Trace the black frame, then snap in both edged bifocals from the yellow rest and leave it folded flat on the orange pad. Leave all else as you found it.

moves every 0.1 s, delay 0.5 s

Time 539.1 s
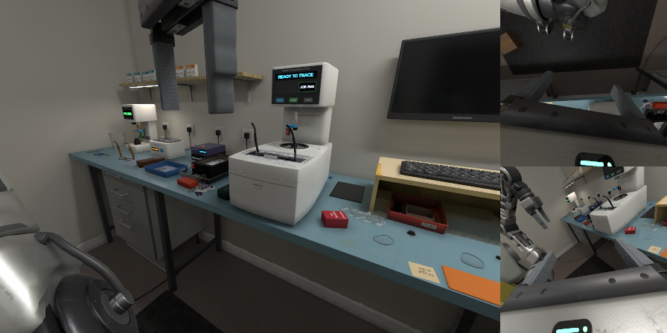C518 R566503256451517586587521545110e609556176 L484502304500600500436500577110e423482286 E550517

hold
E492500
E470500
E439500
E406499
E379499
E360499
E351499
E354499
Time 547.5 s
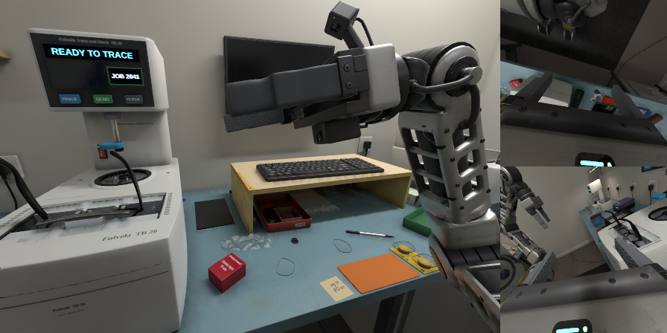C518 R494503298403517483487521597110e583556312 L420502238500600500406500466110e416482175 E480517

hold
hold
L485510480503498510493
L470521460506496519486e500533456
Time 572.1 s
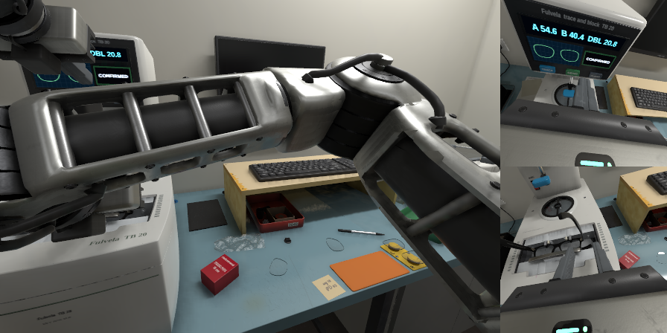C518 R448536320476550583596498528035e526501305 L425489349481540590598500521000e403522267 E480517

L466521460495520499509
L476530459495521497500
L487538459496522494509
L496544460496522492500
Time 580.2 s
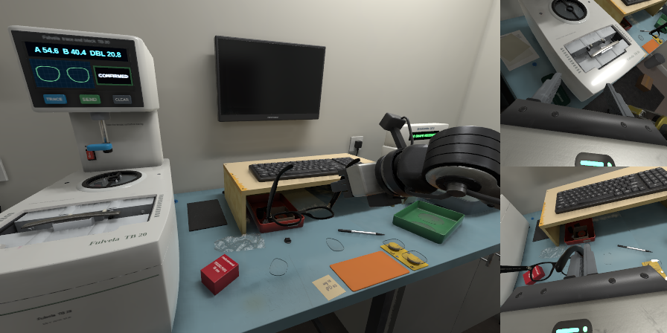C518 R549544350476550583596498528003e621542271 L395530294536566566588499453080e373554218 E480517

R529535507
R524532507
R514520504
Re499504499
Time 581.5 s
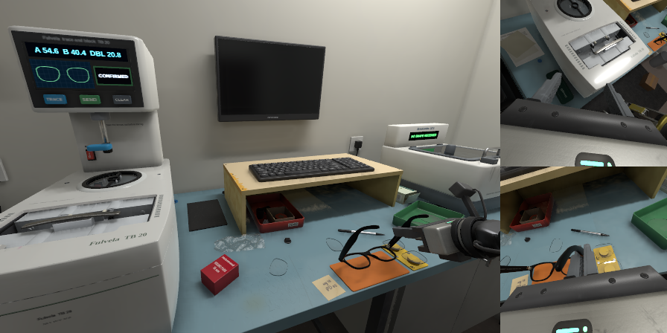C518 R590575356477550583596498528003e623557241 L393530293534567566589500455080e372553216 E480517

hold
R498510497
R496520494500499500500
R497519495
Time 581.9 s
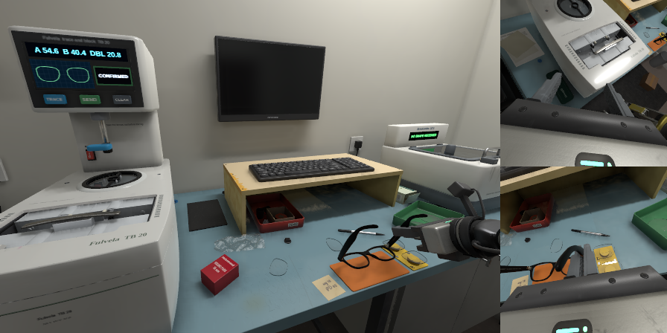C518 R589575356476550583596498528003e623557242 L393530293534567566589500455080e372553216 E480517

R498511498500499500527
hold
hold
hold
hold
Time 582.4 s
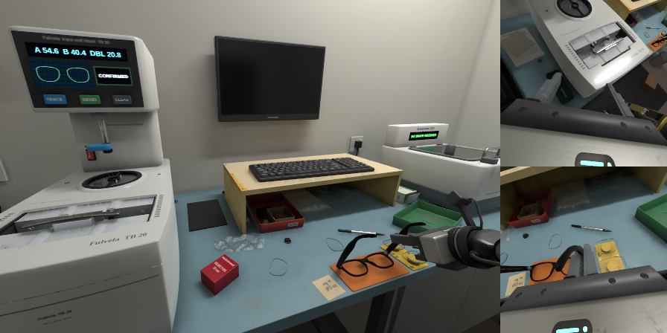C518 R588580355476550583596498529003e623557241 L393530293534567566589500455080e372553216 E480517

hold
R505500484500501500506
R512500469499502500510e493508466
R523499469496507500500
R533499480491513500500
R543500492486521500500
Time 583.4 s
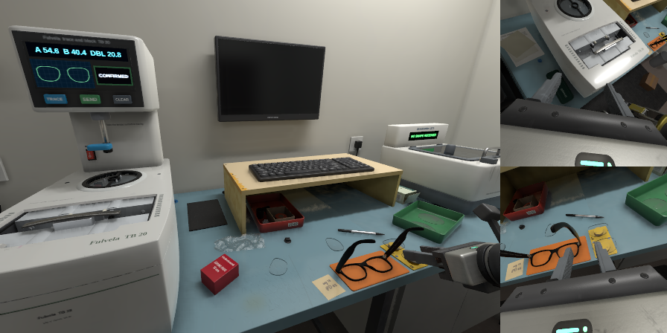C518 R595581344482553582598499522040e621559229 L393530293534567566589500455080e372553216 E480517

R504505511484529511500e502485550
R497505513484529512500
R494505513484529512500
R493506512485529512500
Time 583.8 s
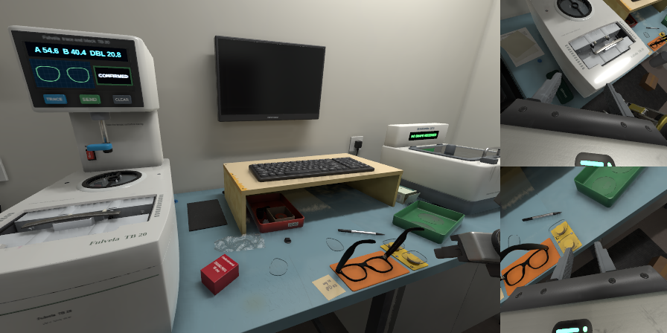C518 R614582344509573567599503484040e623555235 L393530293534567566589500455080e372553216 E480517

R492505512485529513500
R491504512485529513500
R491505512486527512500
R493508509490520508500
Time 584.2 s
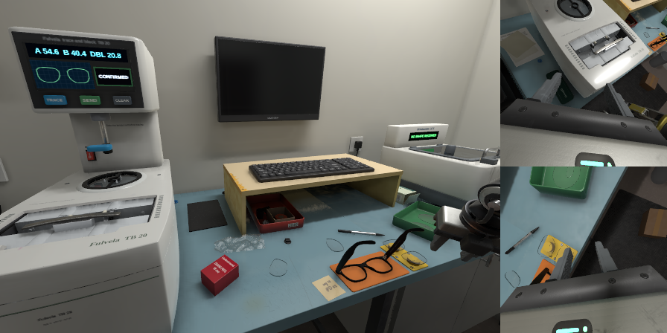C518 R616584348519589541582509443043e624548255 L393530293534567566589500455080e372553216 E480517

R496511506494512505500
R498514502
R499514501
R499509500
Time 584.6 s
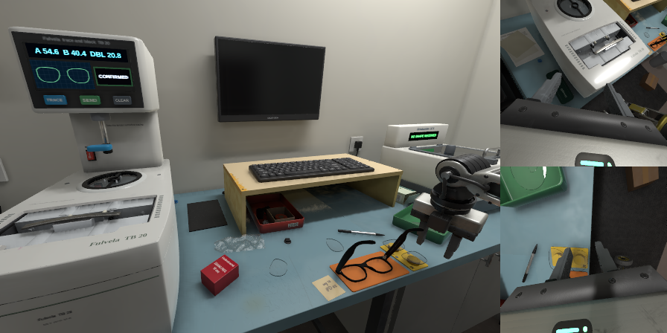C518 R612586354512599512548505412043e620541275 L393530293534567566589500455080e372553215 E480517

R499503500500500500500
R500500500
hold
hold
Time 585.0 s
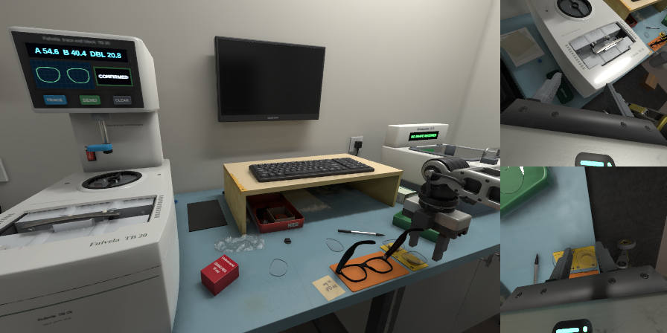C518 R610591356507600502534500406043e615540283 L393530293534567566589500455080e372553215 E480517

hold
R495500498
R490500495
R489500495
R489500496
R490500496
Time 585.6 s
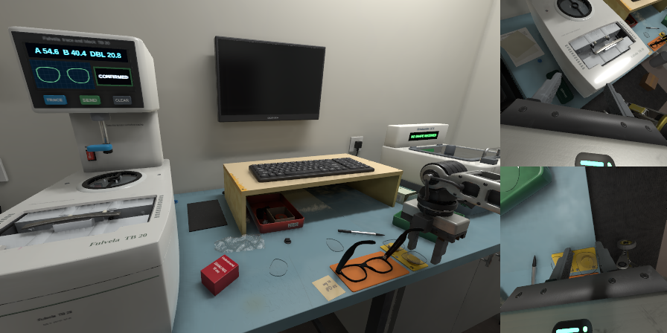C518 R610593356507600502534500406043e615540283 L393530293534567566589500455080e372553216 E480517

R491500496
R494500497
hold
hold
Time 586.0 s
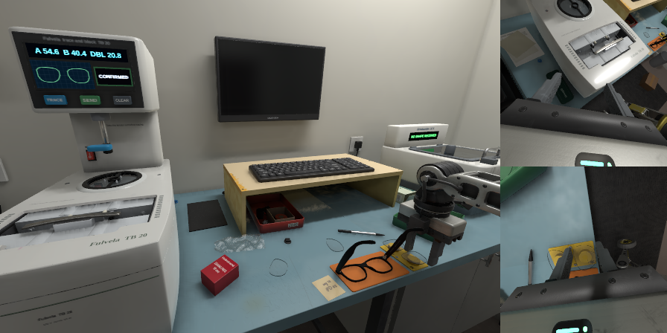C518 R606593354507600503534500406043e616540282 L393530293534567566589500455080e372553216 E480517

R500500500500500500497
hold
R500500501500500500496
hold
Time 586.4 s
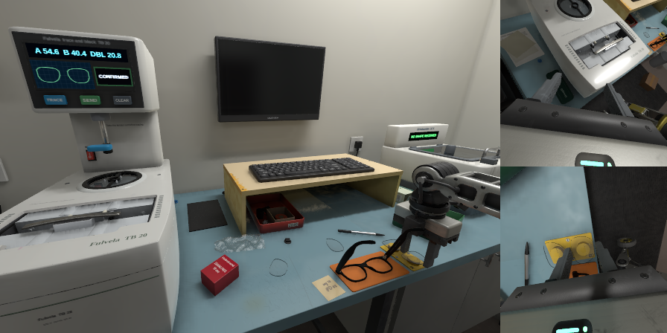C518 R603593353507600502534500406043e616540282 L393530293534567566589500455080e372553216 E480517

R500500500500500500495
R500500500
hold
hold
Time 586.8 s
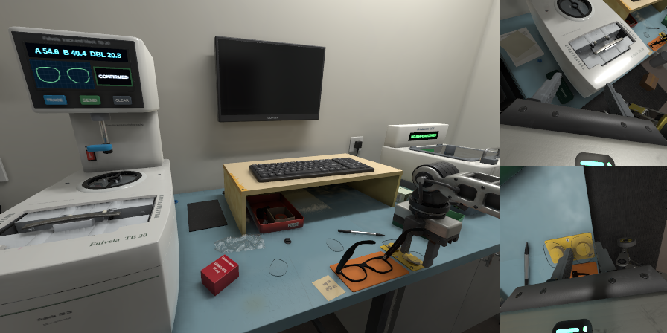C518 R603593353507600502534500406040e616540281 L393530293534567566589500455080e372553216 E480517

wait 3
R500501500
hold
hold
R499491503
R498481508
R494474522
R488473532
R478479529
R469486517
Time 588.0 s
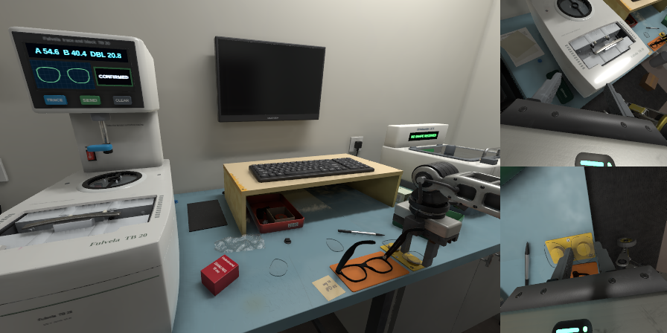C518 R603593353507600502534500406040e616540282 L393530293534567566589500455080e372553216 E480517

R458494503
R452501492e495497505
R461509483e501499499
R476514477
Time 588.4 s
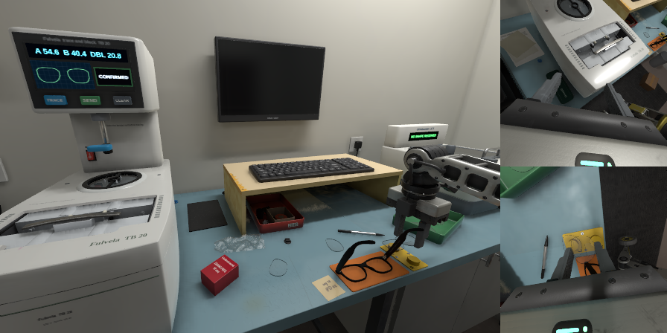C518 R600583361506600502534500406040e611537290 L393530293534567566589500455080e372553216 E480517

R494521471
R505524469
R507522478
R503517490
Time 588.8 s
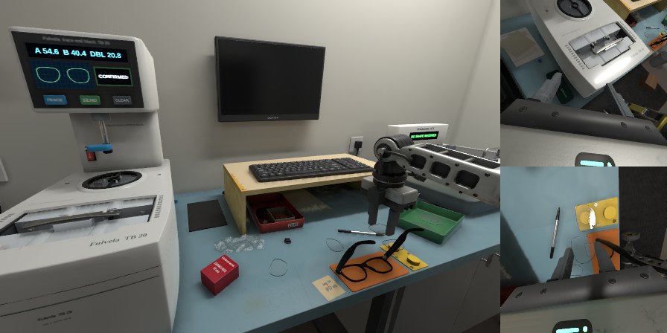C518 R584580364507600503534500406040e606535296 L393530293534567566589500455080e372553216 E480517

R501510497
hold
hold
hold
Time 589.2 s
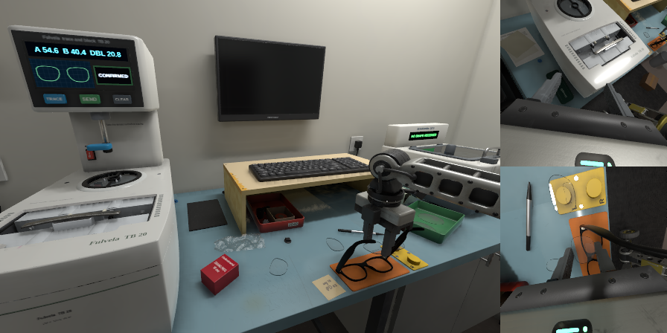C518 R579587353507600503534500406040e611538289 L393530293534567566589500455080e372553216 E480517

R500503501
R500506501
hold
hold
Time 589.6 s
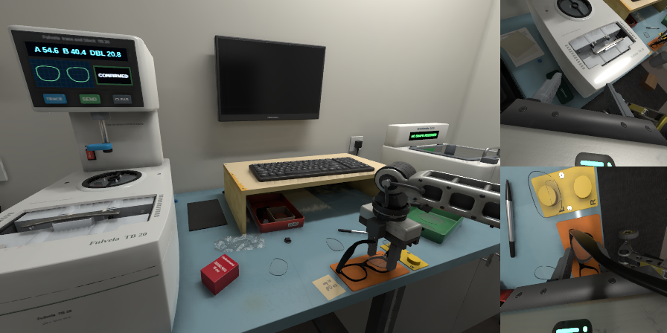C518 R580592350507600502534500406040e613539287 L393530293534567566589500454080e372553216 E480517

R500500500
hold
R500500500500500500510
R500500500500500500507
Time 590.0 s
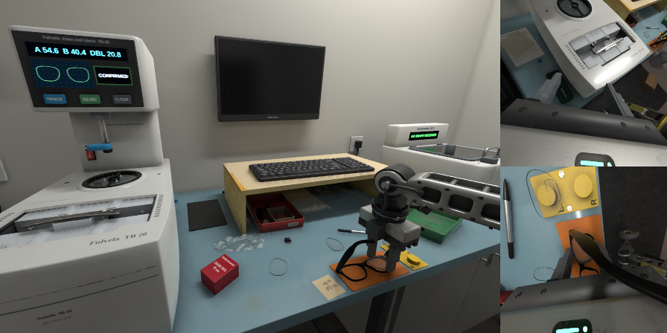C518 R580594350507600502534500406040e613539287 L393530293534567566589500455080e372553216 E480517

R500499500500500500492
R500497500
R501495500500500500479
R502495500501500497500
R503497501502500495479
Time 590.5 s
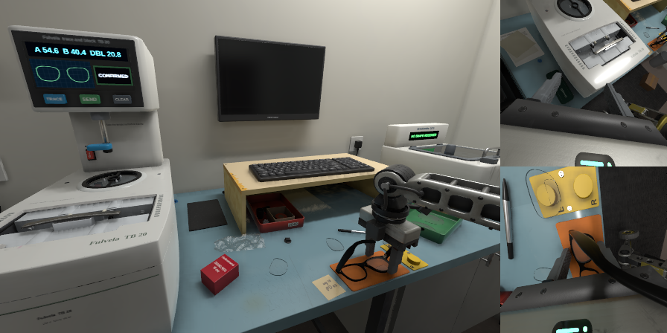C518 R580594350507600502534500406050e613539287 L393530293534567566589500455080e372553216 E480517

R503499502502500494500
R503500502502500494500
R502502501501500496500
R501504500
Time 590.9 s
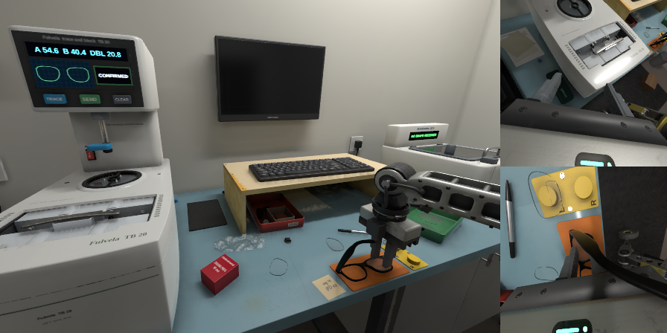C518 R580592350507600503534500406021e613539287 L393530293534567566589500455080e372553216 E480517

R500506500
R500505500
R500503500
hold
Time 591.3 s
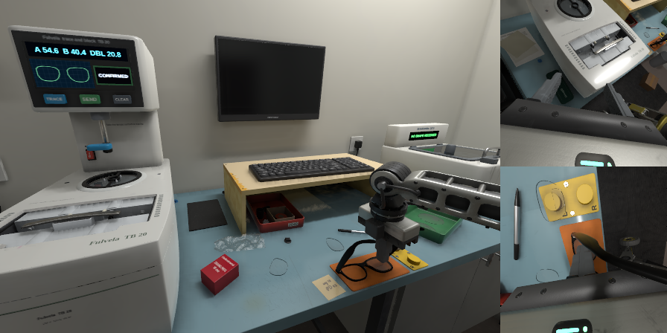C518 R581592351516599506534500406000e613539288 L393530293534567566589500455080e372553216 E480517

hold
R500506500
R500509500
R500512500500500500500
R500515500
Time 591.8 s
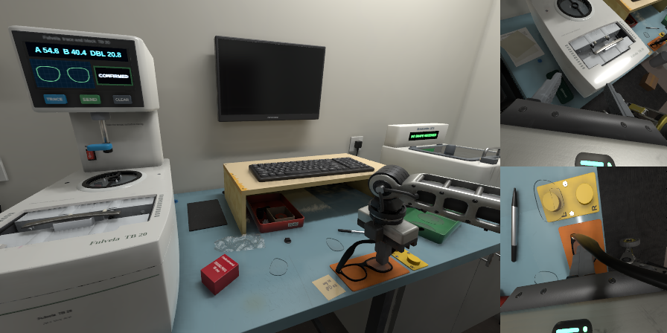C518 R581593351516599506534500406000e612539288 L393530293534567566589500455080e372553216 E480517

R500515500
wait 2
R499500500
R498485502499500500514
R494472509500494500500
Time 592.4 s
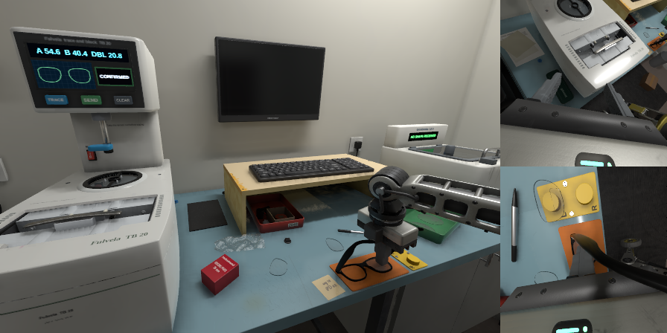C518 R581594352516598507533501406000e613539289 L393530293534567566589500455080e373553216 E480517

R491467515501485500524
R494473521501472499500e493490508
R498478523502460498508e495492506
R502483521502454498500e500495499
R506488517501453499505
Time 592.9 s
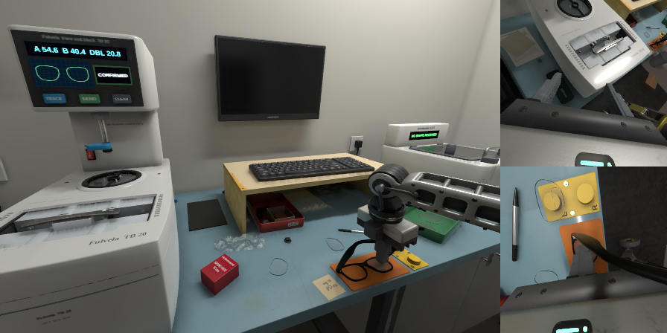C518 R581591351517598506533500406000e612539288 L393530293534567566589500455080e372553216 E480517

R510494513501453499500
R512498509501453500504
R514500507500453500500
R515500506500453500505
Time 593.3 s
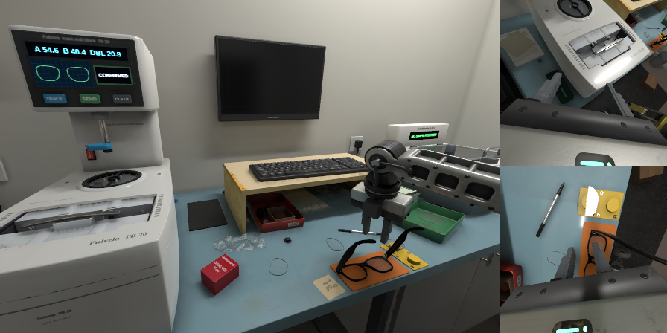C518 R578579359514598513567500426032e609536292 L393530293534567566589500455080e372553216 E480517

R515500505500453500500
R515501504501453500504
R513502503501454499500
R513505502500455499500
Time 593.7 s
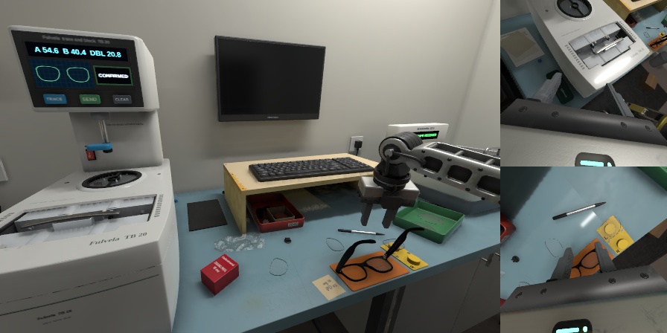C518 R582576365503598520599500486041e611536290 L393530293534567566589500455080e372553216 E480517

R512507500500457499500e494498507
R511509498500459498500e494497507
R510510497500460498500e493498508
R510512496500460498503
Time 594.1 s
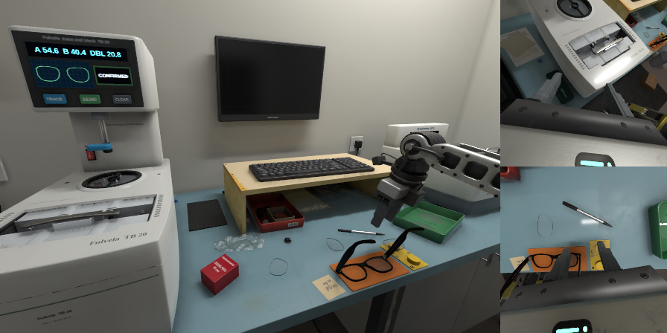C518 R589576368488598517585501553050e611537289 L393530293534567566589500455080e372553216 E480517

R511513495500461498500
R510512495500464499500
R506508497500477499500
hold
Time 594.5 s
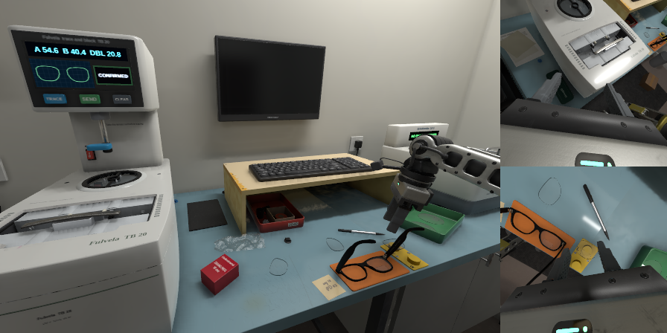C518 R594579368482598507536500593050e609536292 L393530293534567566589500455080e372553216 E480517

hold
R500500500500500500500
hold
hold
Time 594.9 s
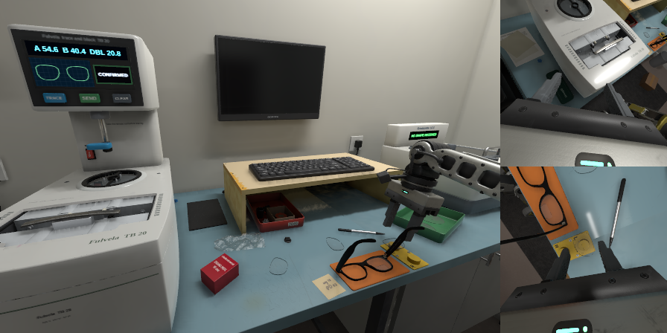C518 R598584366482598497480500598053e606536296 L393529293534567566589500455080e372552216 E480517

R498511500500501500497
R497521500
R498519500500501500500
R500511500
R500504500
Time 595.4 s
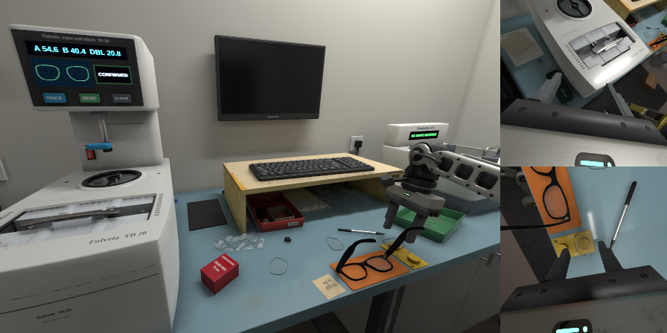C518 R599584365483598495473500596053e606536296 L393529293534567566589500455080e372552216 E480517

hold
R500500501500500500493
R500500500
hold
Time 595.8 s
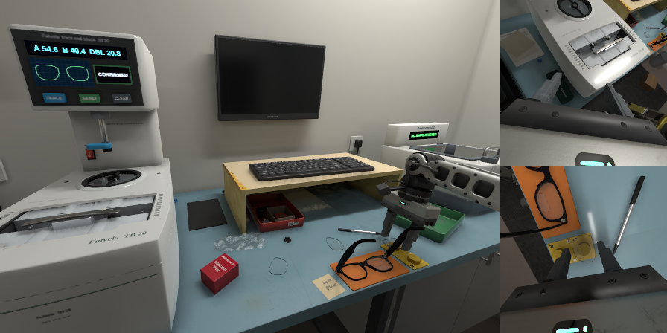C518 R598591365483598495474500597050e606538296 L393529293534567566589500455080e372552216 E480517

hold
hold
R500500500500500500494
hold
